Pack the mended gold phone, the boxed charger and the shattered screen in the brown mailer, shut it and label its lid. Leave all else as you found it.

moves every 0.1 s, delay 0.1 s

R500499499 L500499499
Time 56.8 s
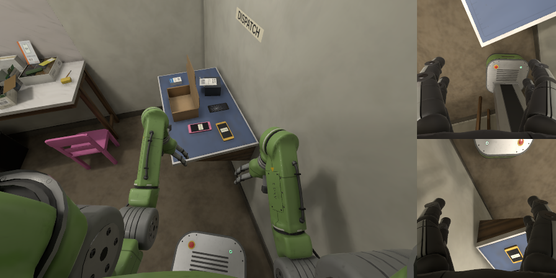C555 R544655309500600500401500514126t518426647i518574647m482574647r482426647e549620237 L454665338500600500599500486126t518574647i518426647m482426647r482574647e452622264

R500497499 L500497499
R500492499e500493500 L500492499e500492500
R500485499e500485500 L500485499e500485500
R500477499e500478500 L500477499e500479500
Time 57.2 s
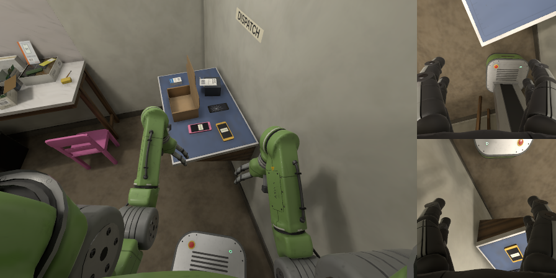C555 R544654309500600500401500514126t518426647i518574647m482574647r482426647e549620238 L454664338500600500599500486126t518574647i518426647m482426647r482574647e452622264

R500472499e500473500 L500471499e500475501
R500472499e500474500 L500472499e500474500
R500475499e500475500 L500475499e500475500
R500476499e500476500 L500476499e500476500
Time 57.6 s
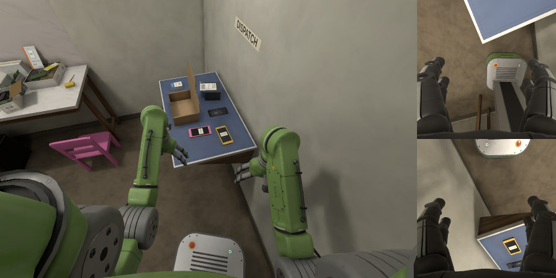C555 R544653309500600500401500514126t518426647i518574647m482574647r482426647e549619238 L454663338500600500599500486126t518574647i518426647m482426647r482574647e452621264

R500476499e500477500 L500476499e500476500
R500477499e500478500 L500476499e500477500
R500478499e500479500 L500478499e500479500
R500479498e500479500 L500479499e500479500
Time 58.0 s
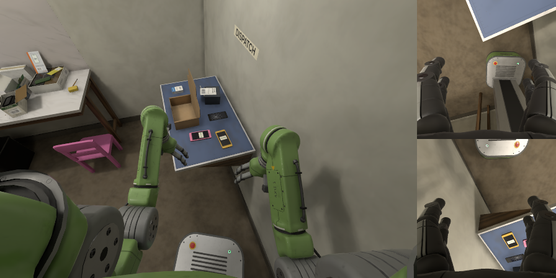C555 R544653309500600500401500514126t518426647i518574647m482574647r482426647e549619238 L454663338500600500599500486126t518574647i518426647m482426647r482574647e452621264

R500481498e500481499 L500481499e500480500
R500485499e501484499 L500485499e499483499
Re501491499 L500492499e499491499
hold
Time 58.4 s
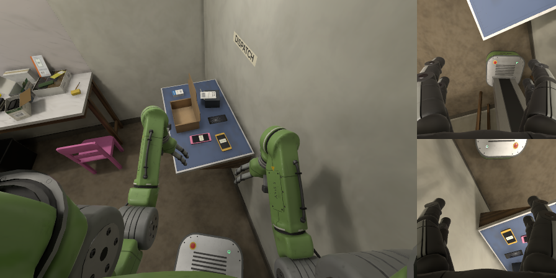C555 R544654309500600500401500514126t518426647i518574647m482574647r482426647e549619238 L454664338500600500599500486126t518574647i518426647m482426647r482574647e452622264

hold
R500498499
hold
hold
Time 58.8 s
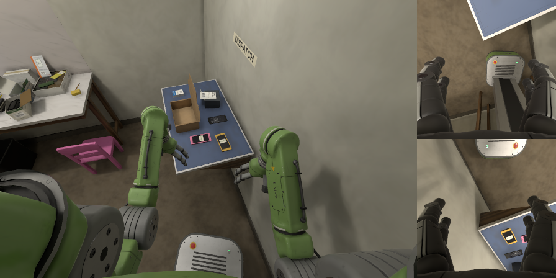C555 R544654309500600500401500514126t518426647i518574647m482574647r482426647e549619237 L454664338500600500599500486126t518574647i518426647m482426647r482574647e452621264

B502503498
B505508495
B510515491
B515521487
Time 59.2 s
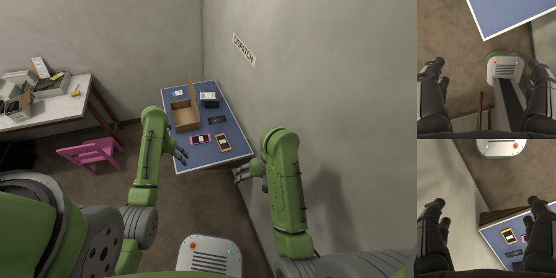C554 R543654310500600500401500514126t518426647i518574647m482574647r482426647e548619239 L454663339500600500599500486126t518574647i518426647m482426647r482574647e450621265

B519528483
B523534479
B527539476
B531543473
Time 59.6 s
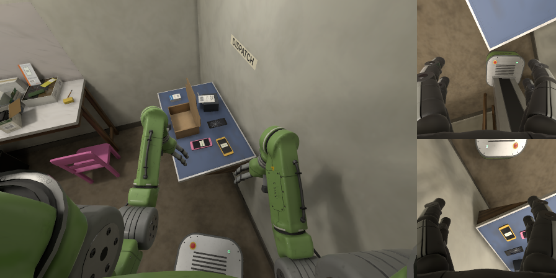C555 R543654309500600500401500514126t518426647i518574647m482574647r482426647e549619238 L454664339500600500599500486126t518574647i518426647m482426647r482574647e451621265

B534547470
B536552467
B539555465
B541558464
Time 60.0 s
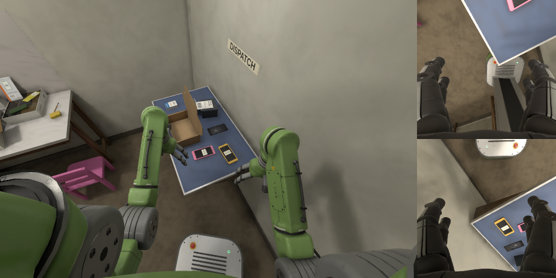C555 R543654309500600500401500514126t518426647i518574647m482574647r482426647e548619238 L454664339500600500599500486126t518574647i518426647m482426647r482574647e451621265

B543559463
B543561462
B544561461
B544562461
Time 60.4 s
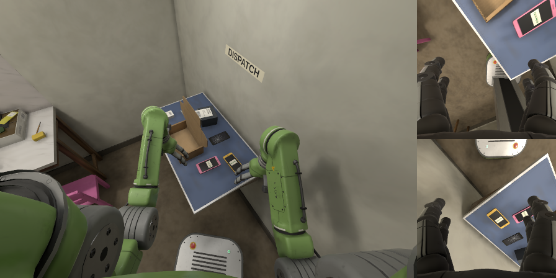C555 R544654309500600500401500514126t518426647i518574647m482574647r482426647e549619238 L455664338500600500599500486126t518574647i518426647m482426647r482574647e452621264

B544561461
B542560462
B541557464
B539555466
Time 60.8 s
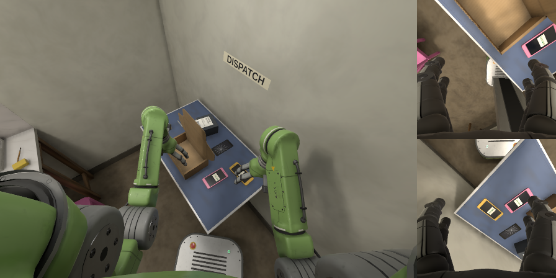C555 R544654309500600500401500514126t518426647i518574647m482574647r482426647e549619237 L455664338500600500599500486126t518574647i518426647m482426647r482574647e452621264

B536551468
B533547470
B530543473
B527538476
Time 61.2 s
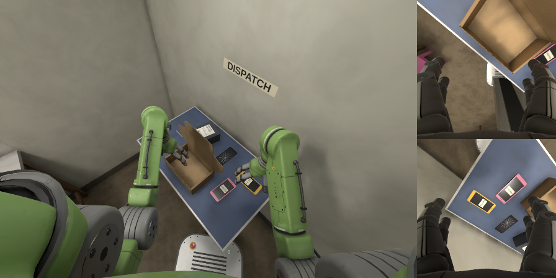C555 R544654309500600500401500514126t518426647i518574647m482574647r482426647e550619237 L455664338500600500599500486126t518574647i518426647m482426647r482574647e452621263

B523533479
B519527483
B514521487
B510514491
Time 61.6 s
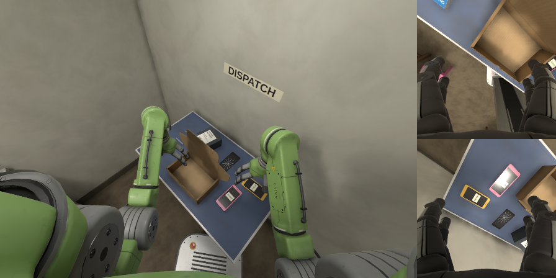C555 R544654309500600500401500514126t518426647i518574647m482574647r482426647e550618236 L455664338500600500599500486126t518574647i518426647m482426647r482574647e453621263

B505508495
hold
hold
hold
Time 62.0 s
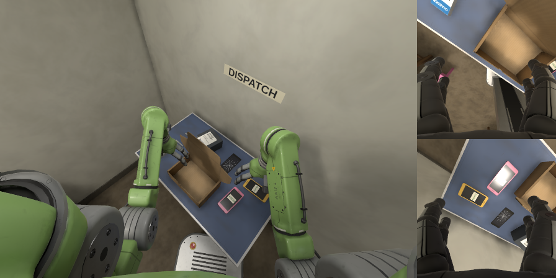C555 R544654309500600500401500514126t518426647i518574647m482574647r482426647e549619237 L455664338500600500599500486126t518574647i518426647m482426647r482574647e452621264

hold
hold
hold
hold
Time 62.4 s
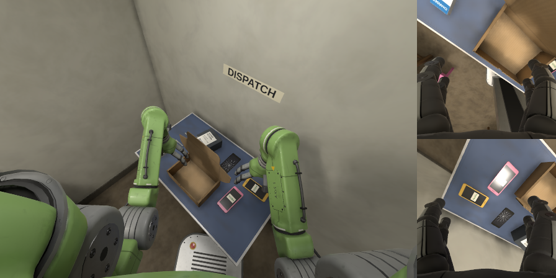C555 R544654309500600500401500514126t518426647i518574647m482574647r482426647e549619237 L454664338500600500599500486126t518574647i518426647m482426647r482574647e452621264

hold
hold
R505508500500494500500t500503500i500498500m500498500r500502500 L496504506500503500500t500497500i500503500m500503500r500497500
R511519503500486500500t500508500i500492500m500492500r500508500 L491511517500507500500t500492500i500509500m500509500r500491500
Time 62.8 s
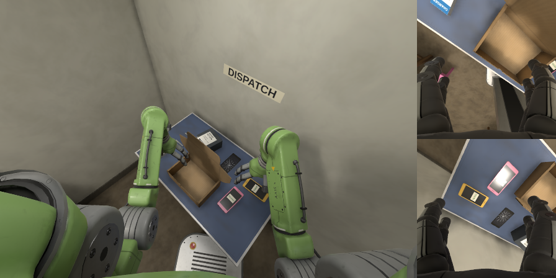C555 R544655309500600500401500511126t518427647i518573647m482573647r482427647e549619238 L454664339500600500599500485126t518573647i518427647m482427647r482573647e452622265

R520536507500475500500t500512500i500488500m500488500r500512500 L484522532500513500500t500488500i500512500m500512500r500488500
R527548510500465500500t500510500i500489500m500489500r500511500 L478530544501517500500t500489500i500511500m500511500r500489500
R531557512500459500500t500508500i500489500m500489500r500511500 L474534552501520500500t500492500i500511500m500511500r500489500
R532558512501458500500t500506500i500489500m500489500r500511500 L472535554501521500500t500494500i500511500m500511500r500489500
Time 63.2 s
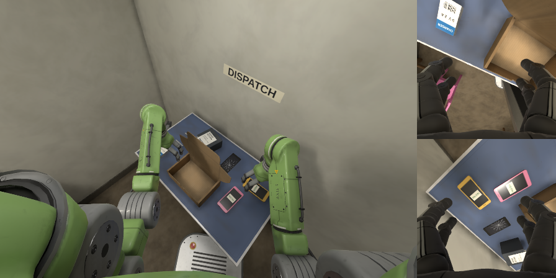C555 R554673313500600499406499466103t518440647i518560647m482560647r482440647e549628239 L446676356500600499593499464103t518560647i518441647m482441647r482559647e450626280

R530554510501461500500t500505500i500489500m500489500r500511500 L472535553501521500500t500495500i500511500m500511500r500489500
R526546507501466500500t500505500i500496500m500496500r500504500 L473534551502521501500t500495500i500511500m500511500r500489500
R517531504501477500500t500507500i500496500m500496500r500504500 L476528545503518501500t500493500i500504500m500504500r500496500
R509516501502488499500t500502500i500499500m500499500r500501500 L481523536502515500500t500492500i500504500m500504500r500496500
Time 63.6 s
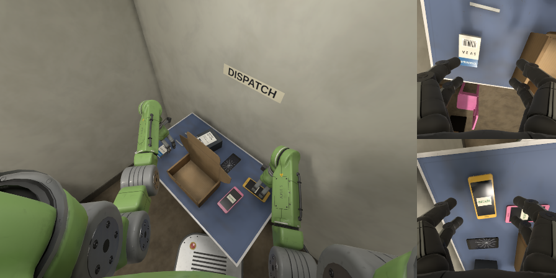C555 R564692316499600499431498428088t518447647i518551647m482551647r482449647e550634241 L435689376500600498579499439084t518553647i518453647m482453647r482547647e445625300

R504505499501495499500t500506500i500484499m500484499r500516499 L488514522502510500500t500491500i500503500m500503500r500497500
Rt500499500i500499500m500499500r500501500 L494506509t500495500i500514499m500514499r500486499
Rt500502500i500499500m500499500r500501500 Lt500502500i500501500m500501500r500499500
Rt500502500i500506500m500506500r500494500 Lt500499500i500499500m500499500r500501500
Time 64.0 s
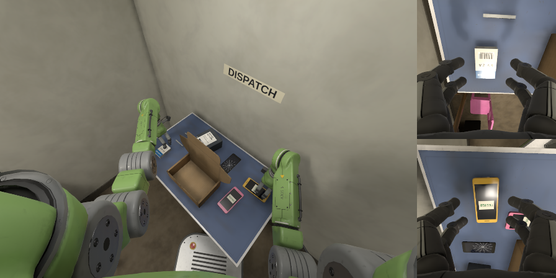C555 R566693317500600499434499425079t518449647i518545647m482545647r482455647e550634241 L432693382500600500574499432069t518546647i518461646m482461646r482539646e443622306

R500500499 L501499499
hold
R499501500 L500501499
R497507503 L497506495
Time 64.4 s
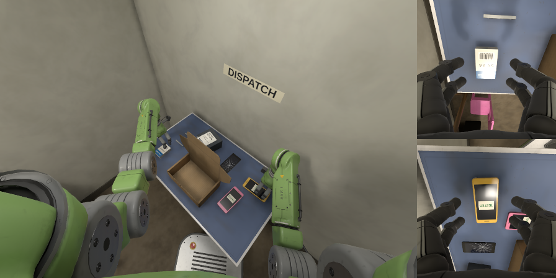C555 R565694317500600500434500425079t518452647i518548647m482548647r482452647e550634241 L432694383500600500574500433072t518544647i518456647m482456647r482544647e443623306

R493516505 L494514491
R491528507 L493526489
R491538507 L493534490
R494539506501500500500 L496534493
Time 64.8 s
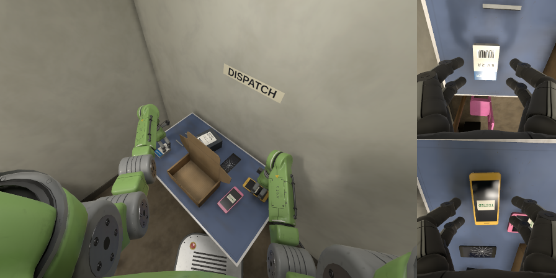C555 R562704320500600499434499425079t518452647i518548647m482548647r482452647e550638244 L429704379500600500574500433072t518544647i518456647m482456647r482544647e442626305

R497533502 L498527498
R500522500 L500518499
R501512498 L500508499
R501504498
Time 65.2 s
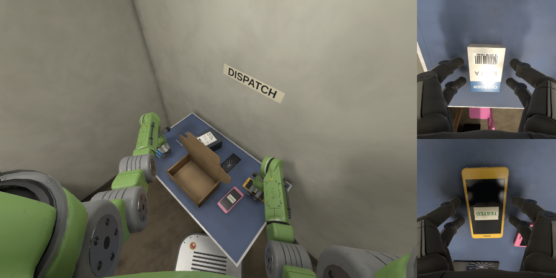C555 R561715320500600500434500425079t518452647i518548647m482548647r482452647e550640245 L428712378500600500574500432072t518544647i518456647m482456647r482544647e441626305

R500501498
hold
hold
hold
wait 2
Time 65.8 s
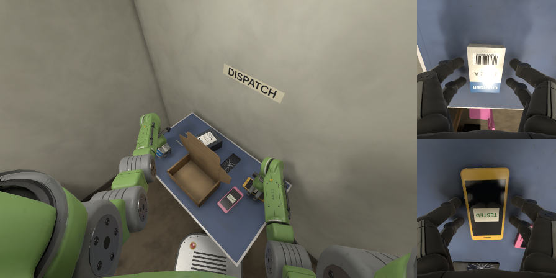C555 R561715321500600500434500425079t518452647i518548647m482548647r482452647e550640245 L428712379500600500574500433072t518544647i518456647m482456647r482544647e441626306

L501499498
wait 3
Rt500503500i500498500m500498500r500503500 Lt500498500i500503500m500503500r500497500
R499500500t500505500i500495500m500495500r500505500 Lt500495500i500505500m500505500r500495500
R500500499
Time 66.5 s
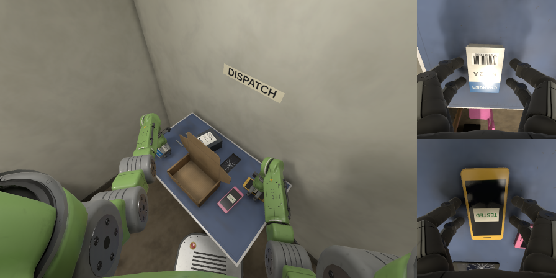C555 R561715321500600500434500425078t518454647i518547647m482548647r482452647e550640245 L429712378500600500574500433070t518543647i518457647m482457647r482543647e441627305

Ri500495500m500495500r500505500 Lt500495500i500505500m500505500r500495500
Rt500504500i500495500m500495500r500505500 Lt500495500i500505500m500505500r500495500
Ri500495500m500495500r500505500 Lt500495500i500505500m500505500r500495500
Rt500504500i500495500m500495500r500505500 Lt500495500i500505500m500505500r500495500
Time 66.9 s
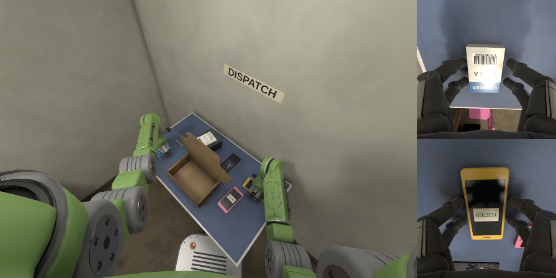C555 R561715320500600500434500425067t518459647i518542647m482542647r482457647e550640245 L429712378500600500574500433058t518537647i518463647m482463647r482537647e441627305

Rt500500499i500495500m500495500r500505500 Lt500494500i500505500m500505500r500495500
Ri500495500m500495500r500505500 Lt500494500i500501500m500505500r500495500
Rt500501500i500499500m500499500r500502500 Lt500497499i500505499m500505499r500495499
Rt500506499i500493499m500493499r500508499 Lt500493498i500512498m500511498r500490498
Rt500511499i500487498m500487498r500514498 L500498499t500490497i500518496m500518496r500484496
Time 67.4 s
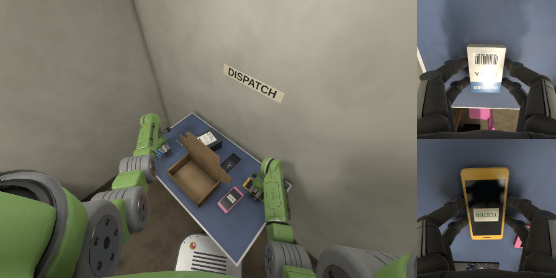C555 R561715320500600500434500425063t518460647i518539647m482539647r482460647e550640245 L429712378500600500574500433051t518533647i518466647m482466647r482533647e441627305

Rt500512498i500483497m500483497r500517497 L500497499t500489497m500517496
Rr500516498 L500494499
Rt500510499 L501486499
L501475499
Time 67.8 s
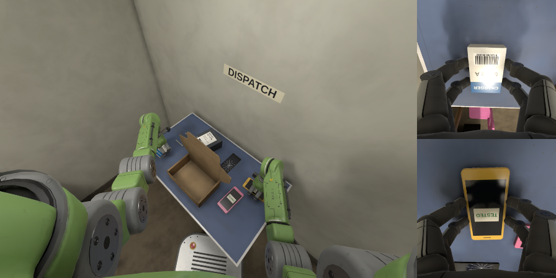C555 R561715320500600500434500425061t518461646i518538646m482538646r482461646e550640245 L429710378500600500574500433050t518533646i518467647m482467647r482533646e442627304

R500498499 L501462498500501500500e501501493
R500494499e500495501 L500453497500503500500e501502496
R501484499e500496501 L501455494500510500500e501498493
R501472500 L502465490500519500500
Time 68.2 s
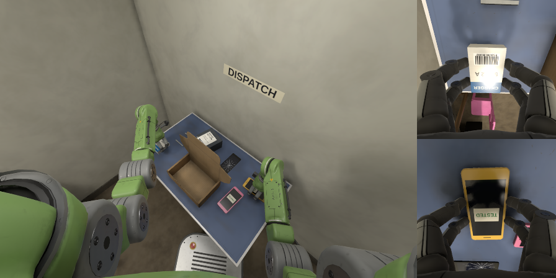C555 R561713320500600500434500425061t518461646i518538646m482538646r482461646e550640244 L429694377500600501570501428050t518533646i518467646m482467647r482533646e442628301

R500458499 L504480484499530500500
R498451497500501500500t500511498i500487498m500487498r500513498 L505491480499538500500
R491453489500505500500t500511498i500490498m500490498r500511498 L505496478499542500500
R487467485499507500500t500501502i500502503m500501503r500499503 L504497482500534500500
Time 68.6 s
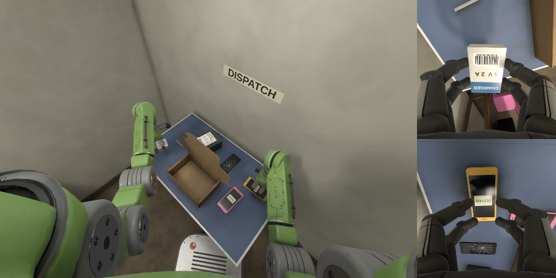C555 R560695319500600501432501426025t518477644i518519643m482519643r482481644e550636242 L430689370500600500527500404050t518533646i518467646m482467647r482533646e443631294

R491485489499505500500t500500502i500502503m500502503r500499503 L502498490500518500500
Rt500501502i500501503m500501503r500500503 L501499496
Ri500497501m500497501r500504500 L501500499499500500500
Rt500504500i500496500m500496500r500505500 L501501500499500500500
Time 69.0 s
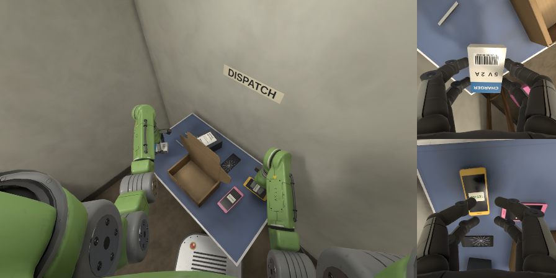C555 R558691317500600500429500429025t518479646i518520646m482520646r482481647e549635240 L431688368500600500511500401050t518533646i518467646m482467647r482533646e444632292

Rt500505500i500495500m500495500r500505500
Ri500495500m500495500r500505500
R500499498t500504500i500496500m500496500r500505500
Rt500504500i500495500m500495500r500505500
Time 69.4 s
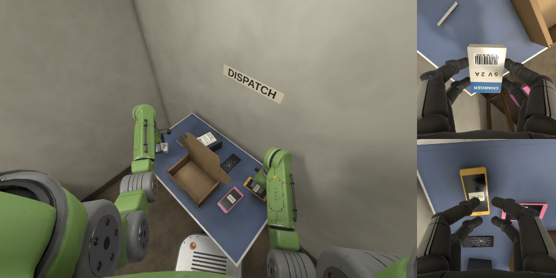C555 R558691317500600500429500429015t518484646i518514646m482514647r482487647e549635240 L431689368500600500511500401050t518533646i518467646m482467647r482533646e444632292

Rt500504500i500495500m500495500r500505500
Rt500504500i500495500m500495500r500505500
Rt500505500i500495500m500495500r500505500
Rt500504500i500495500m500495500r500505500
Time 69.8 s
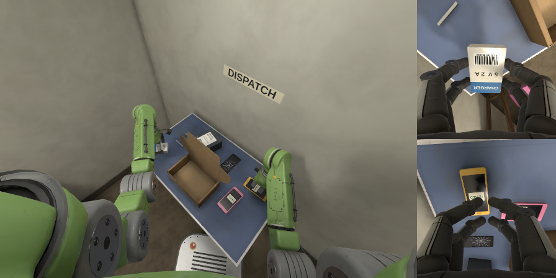C555 R558691317500600500429500429004t518489646i518509647m482509647r482492647e549635240 L431689368500600500511500401050t518533646i518467646m482467647r482533646e444632292

Rt500500501i500501500m500501500r500498500
R506501500500499500500t500493500i500509500m500509500r500490500
R515504502500497500500t500487500i500515500m500515500r500484500
R520506503500495500500t500483500i500519500m500518500r500481500
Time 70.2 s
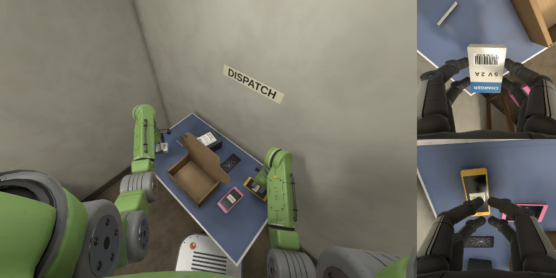C555 R560692317500600500430500428014t518484647i518514647m482515647r482486647e550635241 L431689368500600500511500401050t518533646i518467646m482467647r482533646e444632292

R521506504501495500500t500482500i500519500m500519500r500481500
R515504502t500482500i500519500m500519500r500481500
Rt500482500i500519500m500519500r500481500
R501500499500499500500t500485500i500517500m500517500r500483500
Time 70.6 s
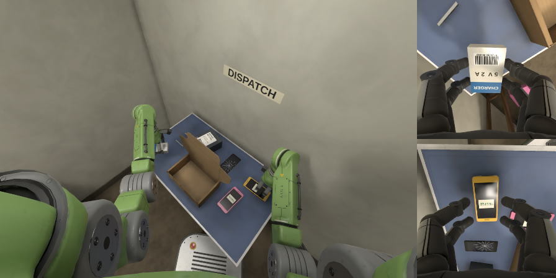C555 R566694318500600500434500425059t518461647i518537647m482537647r482463647e550636242 L431689368500600500511500401050t518533646i518467646m482467647r482533646e444632292

hold
hold
hold
hold
hold
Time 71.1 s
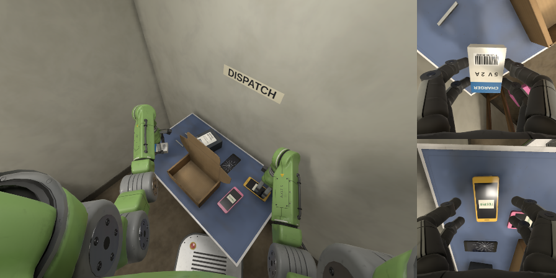C555 R566694318500600500434500425079t518452647i518548647m482548647r482452647e550636243 L431689368500600500511500401050t518533646i518467646m482467647r482533646e444632292

hold
hold
hold
R500499498
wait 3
R497507502
R494516505
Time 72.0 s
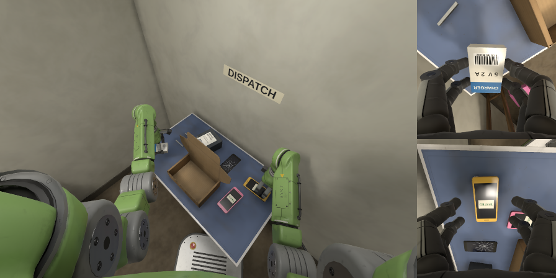C555 R566694318500600500434500425079t518452647i518548647m482548647r482452647e550636243 L431689368500600500511500401050t518533646i518467646m482467647r482533646e444632292

R491530507
R491539507
R494540504
R498533501
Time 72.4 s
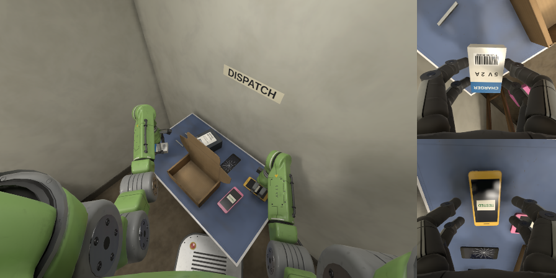C555 R563707321500600499434499425079t518452647i518548647m482548647r482452647e550640246 L431689368500600500511500401050t518533646i518467646m482467647r482533646e444632292

R500522499
R500512499
R500504499
R500501499
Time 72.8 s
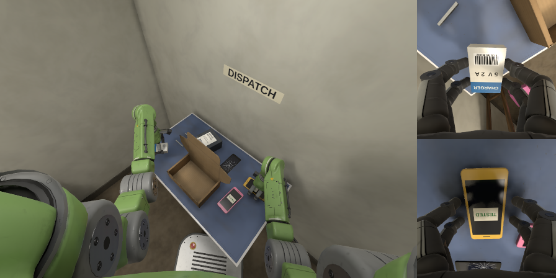C555 R562716322500600500434500425079t518452647i518548647m482548647r482452647e550641246 L431689368500600500511500401050t518533646i518467646m482467647r482533646e444632292

hold
hold
R500500500t500505500i500495500m500496500r500504500
hold
Ri500495500m500496500
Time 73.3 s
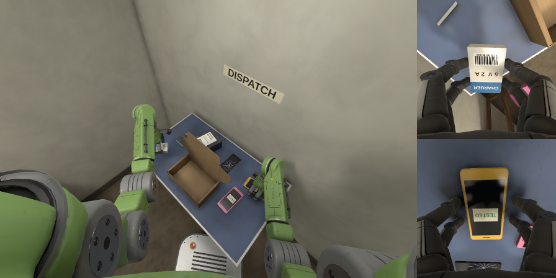C555 R562716322500600500434500425075t518455647i518546647m482547647r482453647e551641246 L431689368500600500511500401050t518533646i518467646m482467647r482533646e444632292

R501499498t500503500i500495500m500495500r500504500
Rt500504500i500495500r500504500
Rt500504500i500495500m500495500r500505500
Rt500504500i500495500m500495500r500505500
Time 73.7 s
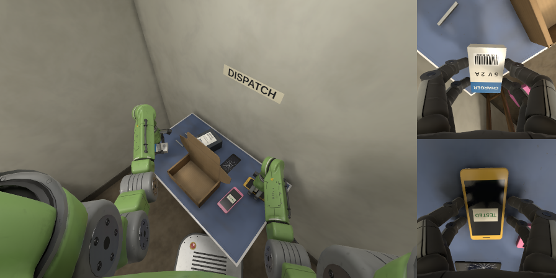C555 R562715321500600500434500425065t518459647i518540647m482542647r482457647e551641246 L431689368500600500511500401050t518533646i518467646m482467647r482533646e444632292

Rt500500499i500499500m500495500r500505500
Rm500495500r500505500
Rt500503499i500496499m500496499r500504499
Rt500508500i500489499m500490499r500510499
Rt500512499i500484497m500484497r500516497
Ri500484497m500484497r500517497
Rm500484497
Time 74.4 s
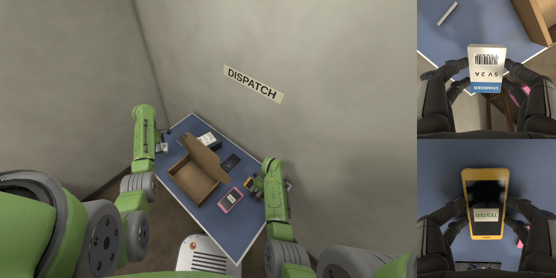C555 R562715321500600500434500425061t518461647i518538646m482538647r482461646e550641246 L431689368500600500511500401050t518533646i518467646m482467647r482533646e444632292

Ri500484498
hold
R500497499
R500493499
R500483500
R500471499
R500457499
